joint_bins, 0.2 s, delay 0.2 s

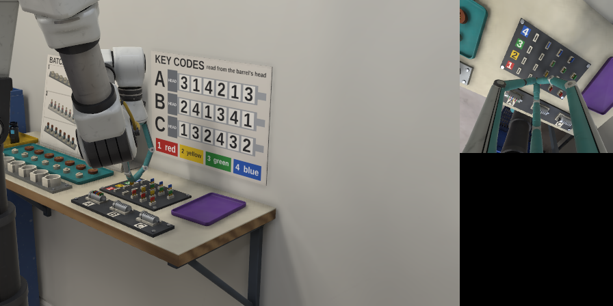R joints 23 -7 -47 89 12 -109 145, 469 90 55, 1 1 -100, -8 -100 -1, 0, tips 0 -7 200, 5 4 199, -5 4 199. Torso joints 526. Camera -488 -880 524, 79 55 -28, 58 -81 3

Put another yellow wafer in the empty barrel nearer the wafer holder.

116 136 126 147 125 123 130 0 128 128 128 128 128 128 128 128 128 128
